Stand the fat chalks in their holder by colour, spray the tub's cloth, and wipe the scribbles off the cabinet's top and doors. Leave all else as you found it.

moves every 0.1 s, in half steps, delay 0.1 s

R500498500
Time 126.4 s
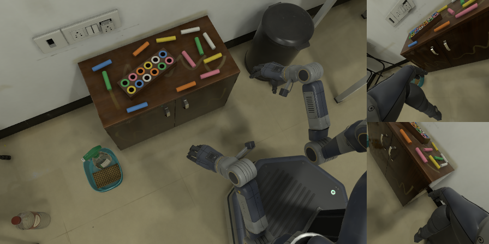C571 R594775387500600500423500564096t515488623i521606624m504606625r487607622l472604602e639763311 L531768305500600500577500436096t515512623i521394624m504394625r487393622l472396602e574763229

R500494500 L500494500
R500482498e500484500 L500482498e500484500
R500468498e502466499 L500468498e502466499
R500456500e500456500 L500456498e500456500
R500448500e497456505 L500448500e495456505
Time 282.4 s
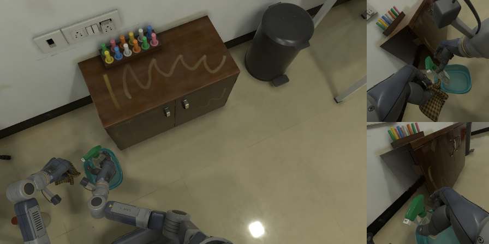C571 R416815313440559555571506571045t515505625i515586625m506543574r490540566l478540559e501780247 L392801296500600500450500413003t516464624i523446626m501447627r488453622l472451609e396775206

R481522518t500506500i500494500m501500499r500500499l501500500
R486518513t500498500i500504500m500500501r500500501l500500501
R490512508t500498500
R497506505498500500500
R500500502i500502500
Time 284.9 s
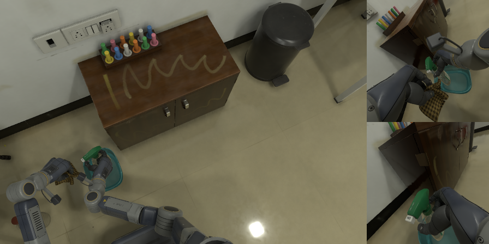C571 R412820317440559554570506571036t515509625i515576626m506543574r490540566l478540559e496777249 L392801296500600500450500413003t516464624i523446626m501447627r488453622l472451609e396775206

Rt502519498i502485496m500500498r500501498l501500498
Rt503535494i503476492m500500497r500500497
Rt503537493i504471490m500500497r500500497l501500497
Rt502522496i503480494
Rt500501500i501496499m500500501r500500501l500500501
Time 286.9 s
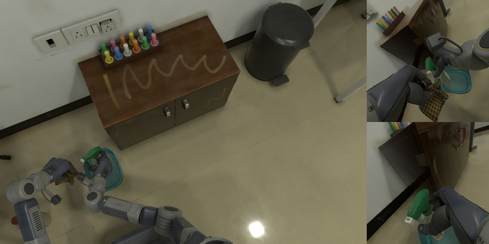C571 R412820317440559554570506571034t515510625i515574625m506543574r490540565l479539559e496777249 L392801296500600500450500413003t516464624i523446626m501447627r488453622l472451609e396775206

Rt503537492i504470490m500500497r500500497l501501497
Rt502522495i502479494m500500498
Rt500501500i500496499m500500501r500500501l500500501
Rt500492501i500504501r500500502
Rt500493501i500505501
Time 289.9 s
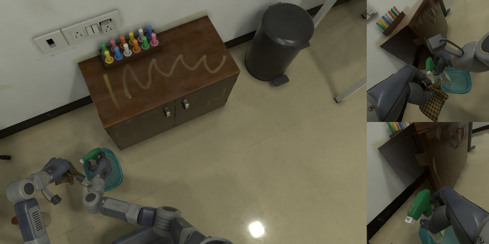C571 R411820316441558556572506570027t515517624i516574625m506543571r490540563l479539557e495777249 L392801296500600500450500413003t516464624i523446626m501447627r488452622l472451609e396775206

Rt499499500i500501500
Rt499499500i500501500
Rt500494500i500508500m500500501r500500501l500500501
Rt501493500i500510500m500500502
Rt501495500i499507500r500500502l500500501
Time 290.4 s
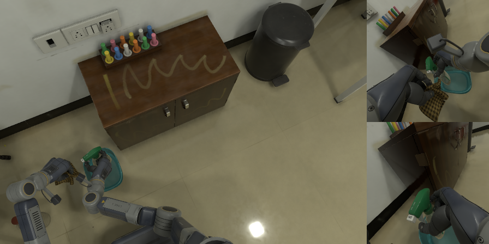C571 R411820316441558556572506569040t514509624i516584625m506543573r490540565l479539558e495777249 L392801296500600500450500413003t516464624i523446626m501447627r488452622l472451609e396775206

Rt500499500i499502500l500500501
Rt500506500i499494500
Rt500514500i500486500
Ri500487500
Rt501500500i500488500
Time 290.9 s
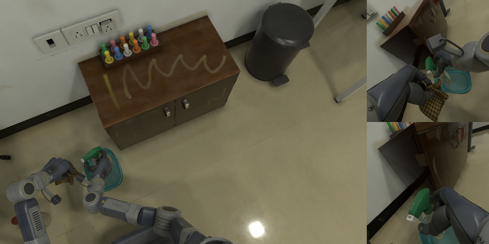C571 R411820316441558556572506569033t515513624i515579625m506543574r490540566l479539559e495777249 L392801296500600500450500413003t516464624i523446626m501447627r488452622l472451609e396775206

Rt501509499i501489499m500500499r500501499l500500499
Rt502524496i503478496m500500497r500500497l500500497
Ri503481496m500500498r500500498l501500498
Rt501505500i500494499m500500501r500500501l500500501
Rt500492500i499504500r500500502
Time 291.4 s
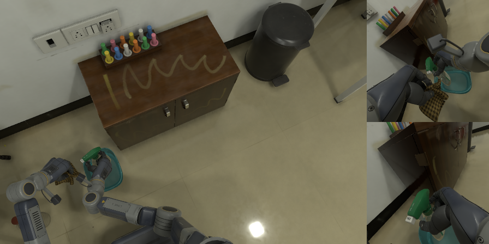C571 R412820316441558556572506569025t514518624i516574625m506543572r491540564l479539557e495777249 L392801296500600500450500413003t516464624i523446626m501447627r488452622l472451609e396775206

Rt500491500i499504500
Rt500495500i500503500
Rt500495500i500504500
Rt500494500i500509500m500500501
Rt500495500
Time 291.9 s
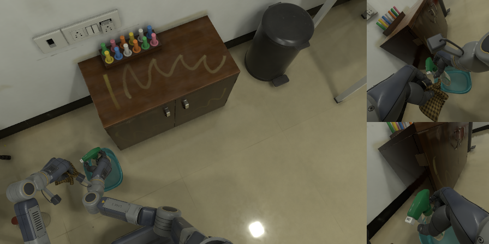C571 R411820316441558556572506569042t515505624i515581625m506543573r491540566l478539559e495777249 L392801296500600500450500413003t516464624i523446626m501447627r488452622l472451609e396775206

Rt500499500
Rt500503500
Rt500506500i500495500l501500501
Rt500513500i500487500
Rt500512500i500488500
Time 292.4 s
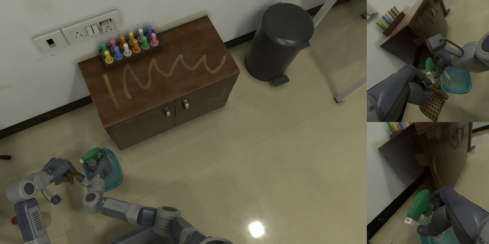C571 R411820316441558556572506569039t515508624i515581625m506543574r491540566l479539560e495777249 L392801296500600500450500413003t516464624i523446626m501447627r488452622l472451609e396775206

Rt500498500i500488500
Rt500504500i501494500
Rt501520498i502483497m500500497r499501498l500500498
Rt503536493i504475492r500500497
Rt503537491i504470490m500500497r500500497l501500497
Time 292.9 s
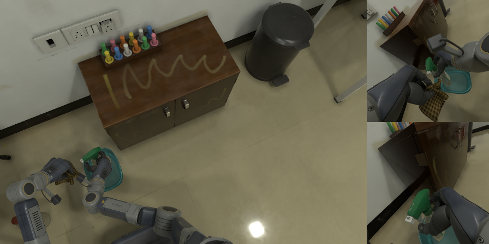C571 R411820316441558556572506569030t514514624i515574625m506543572r490540565l479539559e495777249 L392801296500600500450500413003t516464624i523446626m501447627r488452622l472451609e396775206

Rt503522495i503479494m500500498
Rt500501500i500495500m500500501r500500501l500500501
Rt499492501i499504501
Rt499493500i499504500
Rt499497500i500502500
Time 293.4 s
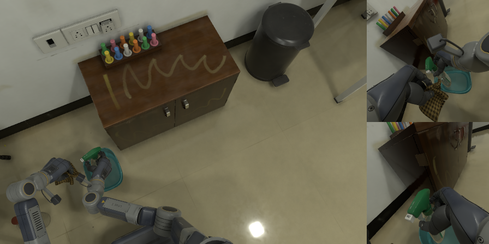C571 R411820316441558556572506570034t515511624i514577626m506543572r490540564l479539558e495777249 L392801296500600500450500413003t516464624i523446626m501447627r488452622l472451609e396775206

Rt500498500i501502500
Rt501490500i501514500m500500501r500500501l500500501
Rt501486500i500515500m500500502
Rt501491500r500500501
Rt500499500i500503500
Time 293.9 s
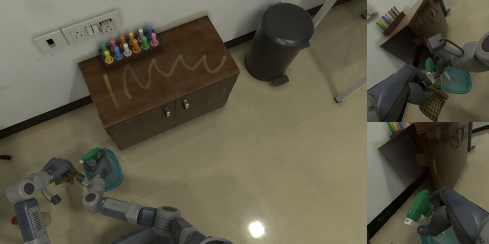C571 R411820316441558556572506569056t515497624i515592626m506543574r490540565l479539559e495777249 L392801296500600500450500413003t516464624i523446626m501447627r488452622l472451609e396775206

Rt500504500r500500501
hold
hold
hold
R506494493
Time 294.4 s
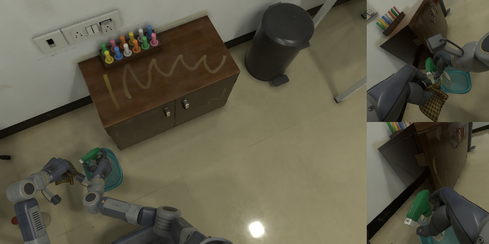C571 R411820316441558556572506569052t515501624i515592626m506543574r490540566l479539559e495777249 L392801296500600500450500413003t516464624i523446626m501447627r488452622l472451609e396775206

R511488488
R514482487
R514476487
R519468482
R526458480
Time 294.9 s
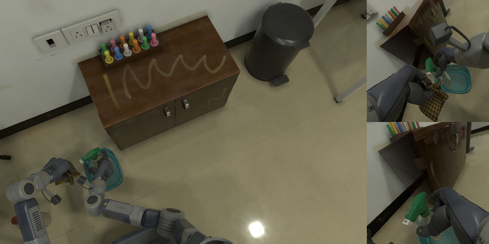C571 R415815313441558556572506569052t515501624i515592626m506543574r490540566l479539559e500780247 L392801296500600500450500413003t516464624i523446626m501447627r488452622l472451609e396775206

R531452477500498498500
R535448476
R543442486498494493500
R552436498495490486500
R563432513493486478500
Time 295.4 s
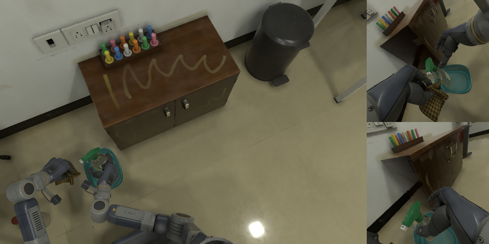C571 R426800308442563551569504573052t515501624i515592626m506543574r490540566l479539559e510785243 L392801296500600500450500413003t516464624i523446626m501447627r488452622l472451609e396775206

R570430524493480471500
R575428531491478469500
R577430531492478467500t500504500i500497500 L502496500
R579430532492476465500t500505500i500496500 L511484505502498500500
R581432530494476466500t501514500i501487500m500500497r500500498l500500498 L522468512504494501500
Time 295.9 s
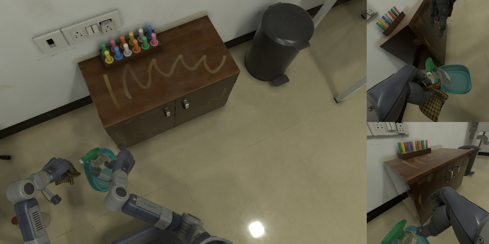C571 R447782315455582535552492585047t515504624i515590626m506543574r490540566l479539559e515785244 L393800296500600500450500413003t516464624i523446626m501447627r488452622l472451609e396775206

R582434528494476466500t500501500i500501500m500500501r499500500l501500500 L534448519505490503500
R584436527495474464500t500511500i500490500m500500499r500500499l500500499e507486545 L546432524507486504500
R586440526497472464500t500496500i500503500m500500502r500500501l500500501 L553422528509484504500i496521490
R589444522498472467500m500500501 L558418531511484505500
R590446520500472467500 L562416534511484505500
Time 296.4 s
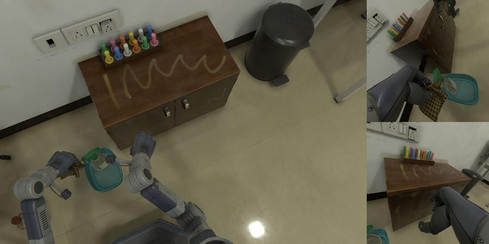C571 R469767322474594524529484594038t515511625i515583626m506543574r490540565l479539559e518782255 L404784303497600506460505408003t515464624i522446626m501447627r488452622l472451609e397773212

R593448517500472467500 L564418534512482503500m504514493
R593452515502470467500 L565422537512480503500
R596456513503470470500 L567424537511480505500
R598458512505468470500 L573428539513480505500
R599458508507468473500 L574434541513478505500e523460557
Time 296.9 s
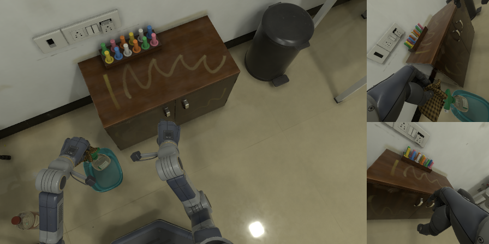C571 R495754326496598521496478598043t515507625i516587626m506543574r490540566l479539559e525777264 L421763313490598516476513404003t514464624i521446626m500447627r487452622l472451609e401765226

R599462506508468475500e555486518 L578442544515478506500
R599464506510468476500 L582448545515476506500
R596468505512468478500 L587458546515476506500
R586470503513470483500 L587464548515474506500
R570476501510478486500 L583472547515476506500
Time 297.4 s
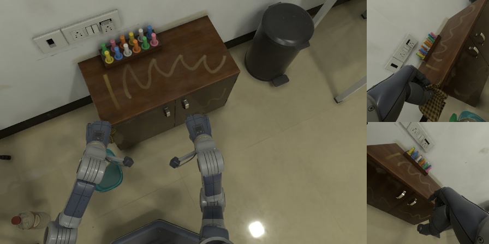C571 R522745328509595531463474589043t515507625i516587626m506543574r490540566l479539559e539774267 L443749326481595525497525403003t514464624i521446626m501447627r487452622l472451609e414753242

R549484500507484489500 L576478542515478506500
R525492500 L560486531513482505500
R508496500502498499500 L542492523510488502500
L520496511506494501500
L505498503502498500500
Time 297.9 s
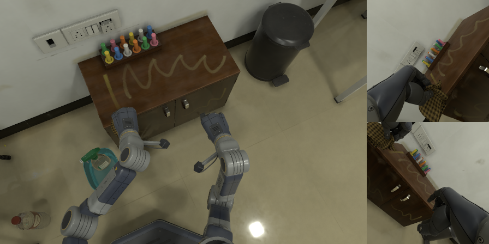C571 R531742329512592537452473584043t515507625i516587626m506543574r490540566l479539559e543773267 L459744336472591531511535407003t514464624i521446626m501446627r487452622l472451609e427745248

L500498500
hold
hold
hold
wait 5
B502496500
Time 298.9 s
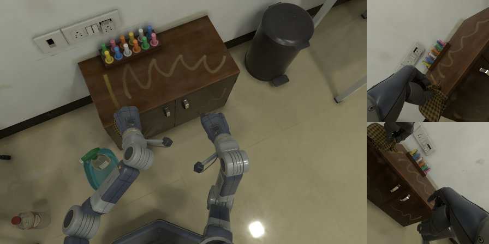C571 R531742329512592537452473584043t515507625i516587626m506543574r490540566l479539559e543773267 L460744336472591531511535407003t514464624i521446626m501446627r487452622l472451609e427745248

B504489500
B507480500
B509472500
B512465500
B514458500
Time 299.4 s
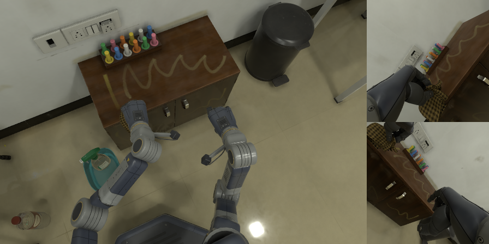C571 R540742337512592537452473584043t515507625i516587626m506543574r490540566l479539559e552773276 L469744345472591531511535407003t514464624i521446626m501446627r487452622l472451609e436745257

B516452500
B517447500
B519443500
B521439500
B522436500
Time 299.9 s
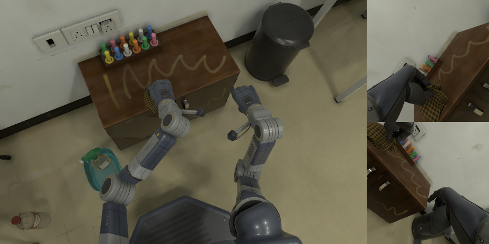C571 R566742361512592537452473584043t515507625i516587626m506543574r490540566l479539559e575773297 L494744369472591531511535407003t514464624i521446626m501446627r487452622l472451609e459745278

B522434500
B522434500
B522434500
L499498498 B522435500
B521437500
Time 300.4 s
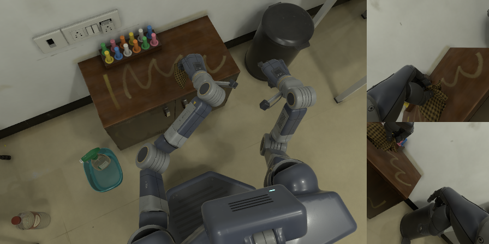C571 R591742385512592537452473584043t515507625i516587626m506543574r490540566l479539559e603773323 L520744392472591531511535407003t514464624i521446626m501446627r487452622l472451609e487745304

B520441500
R499496498 B519445500
B517449500
B515455500
B513462500
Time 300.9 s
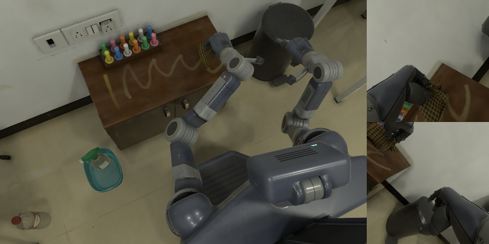C571 R614742406512592537452473584043t515507625i516587626m506543574r490540566l479539559e625773344 L542744413472591531511535407003t514464624i521446626m501446627r487452622l472451609e510745325

B511469500
B508476500
B505484500
B503492500
hold
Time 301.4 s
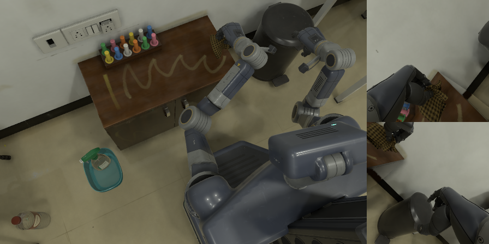C571 R623742414512592537452473584043t515507625i516587626m506543574r490540566l479539559e634773353 L551744421472591531511535407003t514464624i521446626m501446627r487452622l472451609e519745334

hold
hold
hold
hold
hold
L502514500
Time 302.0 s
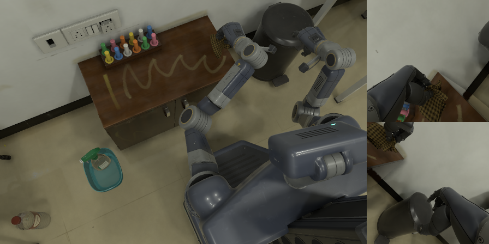C571 R623742414512592537452473584043t515507625i516587626m506543574r490540566l479539559e634773353 L551744421472591531511535407003t514464624i521446626m501446627r487452622l472451609e519745334

L504534501
L506550501
L506556501
L506558499
L504554499
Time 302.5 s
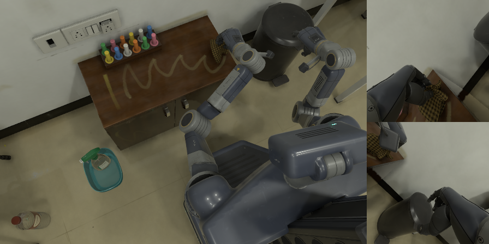C571 R623742414512592537452473584043t515507625i516587626m506543574r490540566l479539559e634773353 L553758422472591531511535407003t514464624i521446626m501446627r487452622l472451609e519752330

L502548499
L500538500
L498528500
L499520498
L499512498
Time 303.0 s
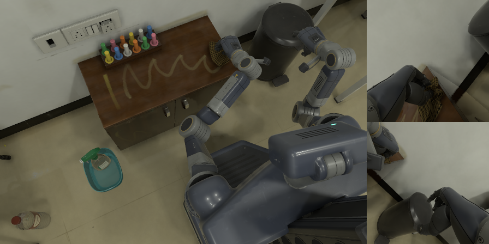C571 R623742414512592537452473584043t515507625i516587626m506543574r490540566l479539559e634773353 L553766422472590532511536407003t513463624i521445626m500446627r487451622l472451609e519756328

hold
hold
L507510489496500499500
L518510476490500498500
L514510460486500499500
L492510449488500499500
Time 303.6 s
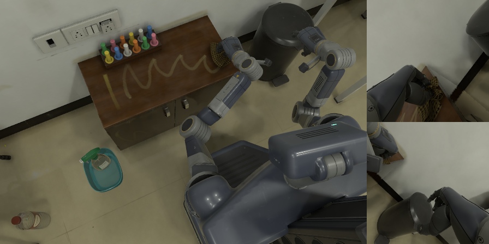C571 R623742414512592537452473584043t515507625i516587626m506543574r490540566l479539559e634773353 L556767418472592527511531406003t513463624i521445626m500446627r487451622l472451609e520756328

L465512440490498498500
L446512433490496498500
L437512431492494500500
L436512433496494501500
L444512459498494500500
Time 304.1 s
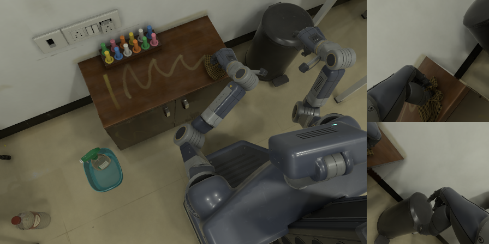C571 R623742414512592537452473584043t515507625i516587626m506543574r490540566l479539559e634773353 L545767403473594522514527405003t513463624i521445626m500446627r487451622l472451609e511766319

L454512501498494500500
L463512542504494501500
L469512575514496503500
L474512578517496504500
L478512563514498501500
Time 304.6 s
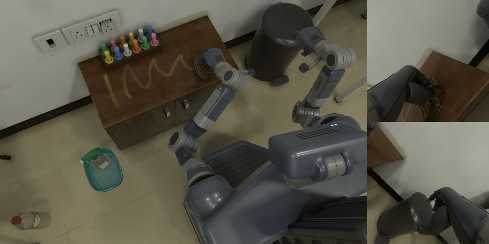C571 R623742414512592537452473584043t515507625i516587626m506543574r490540566l479539559e634773353 L534767411470591527517533407003t513463624i521445626m500446627r487451622l472451609e509764320

L473512524508498500500
L460512478498496500500
L450512444492494498500
L444512426490494498500
L442512436490494498500
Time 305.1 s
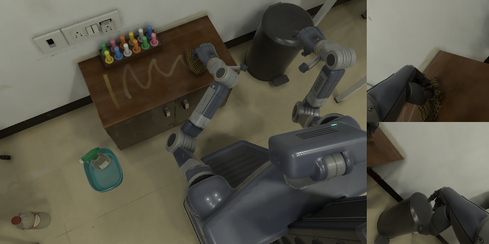C571 R623742414512592537452473584043t515507625i516587626m506543574r490540566l479539559e634773353 L525767409469591529520535409003t513463624i521445626m500446628r487451623l472451609e505769314

L444512468496494499500
L446514509506494501500i499522490
L447514549514494503500
L448514568516494504500
L453514567516496504500i499523490
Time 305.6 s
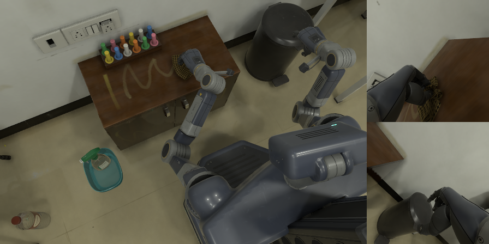C571 R623742414512592537452473584043t515507625i516587626m506543574r490540566l479539559e634773353 L511767410467589532524540412003t513463624i520445626m500446628r487451623l472451609e501770311

L456514536510496502500t507466484
L461512490502496500500m505516492
L463512450494494499500
L463512425488494497500t506466484
L461512414485494494500
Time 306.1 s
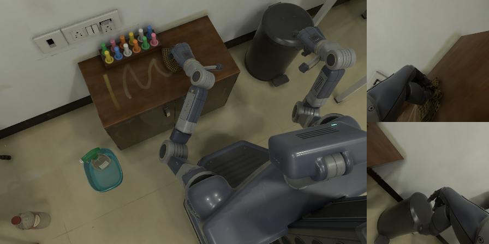C571 R623742414512592537452473584043t515507625i516587626m506543574r490540566l479539559e634773353 L501766410464587533526544414002t514462624i522445627m501445628r487451623l472451609e499772306

L460512414485494494500
L459512434488494497500
L455512466494494499500
L451514506504494501500
L444514544512496503500
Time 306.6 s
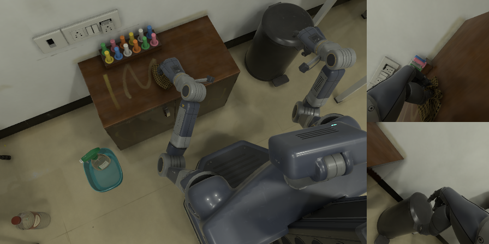C571 R623742414512592537452473584043t515507625i516587626m506543574r490540566l479539559e634773353 L489767396465590527532539413002t513463624i522445627m501445628r487451623l472451609e497776299

L446514569513496505500t506465483
L457514582511498505500
L475514574
L497514553
L504512526
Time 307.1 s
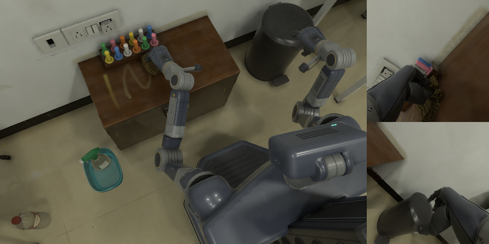C571 R623742414512592537452473584043t515507625i516587626m506543574r490540566l479539559e634773353 L480766413461586533531546417002t513462624i522445627m501445628r487451623l472451609e495770307

L499512506
L489512487
L481514470500498498500
L474514448499496498500
L473514425497494497500
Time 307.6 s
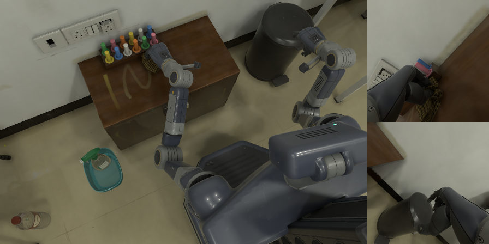C571 R623742414512592537452473584043t515507625i516587626m506543574r490540566l479539559e634773353 L479766411461586534532547418002t513462624i522445627m501445628r487451623l472451609e495773303

L477514412493494496500
L479514410487494495500
L481514411481494493500
L481514409480494491500
L479514425483494492500
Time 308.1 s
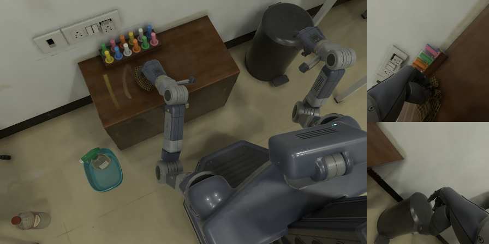C571 R623742414512592537452473584043t515507625i516587626m506543574r490540566l479539559e634773353 L473767386463590523538537415002t513462624i522445627m501445628r487451623l472451609e496779291

L476514455
L466514496500496500500
L450514535509496504500
L440514559513496505500
L438514567515496506500
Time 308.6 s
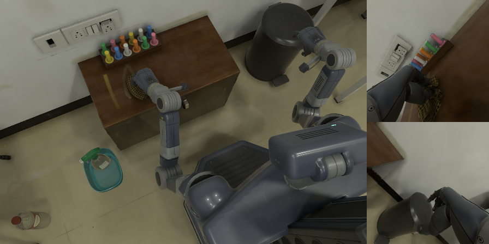C571 R623742414512592537452473584043t515507625i516587626m506543574r490540566l479539559e634773353 L464767386462589524540539417002t513462624i522445627m501445628r487451623l472451609e494778291

L443514562513498505500
L452512552
L466512537502498500500
hold
hold
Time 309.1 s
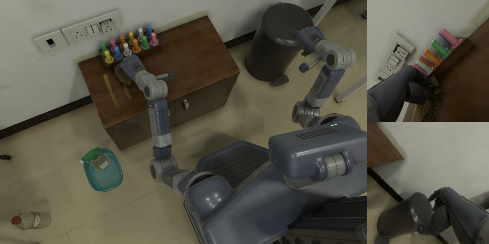C571 R623742414512592537452473584043t515507625i516587626m506543574r490540566l479539559e634773353 L453766400458586529540547421002t513462624i522445627m501445628r487451623l472451609e490774297

hold
hold
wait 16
R482502498501506504500 L501502496
R464508495501512511500 L502490492
R442512494502520519500 L505472487
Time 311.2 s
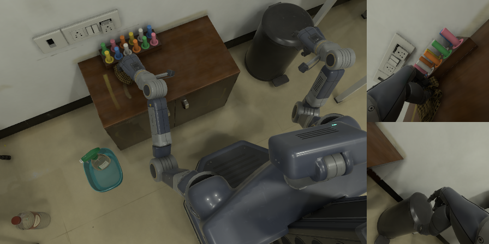C571 R620742414511592537456471585043t515507625i516587626m506543574r490540566l479539559e632774352 L453766399458586529540546421002t513462624i522445627m501445628r487451623l472451609e490774297

R426514492502526525500t500494500i500506500 L509454480500504500500
R416518490503530528500 L516448477495512497500
R410522490503532530500 L523450475489520495500
R405522491503534530500t500497500i500503500 L533458473483534492500
R403522491503534530500 L539466475478546488500
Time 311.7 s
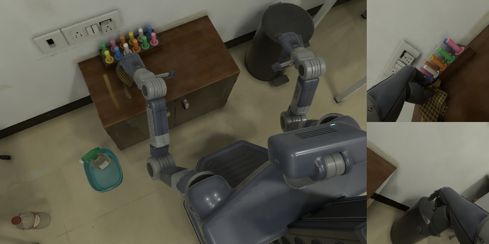C571 R598747412498593537488463592052t515501625i515593626m506543574r490540566l479539559e619780344 L457755394464589529531541414002t514463624i522445627m501445628r487451623l472451609e486770298

R406522489504534532500 L544472474472552487500
R406522489504534532500 L550476473470558486500
R406522489503536532500 L550478473470560486500
R408522490503534532500 L549478475471560485500
R414520491503532530500 L547478477471556485500
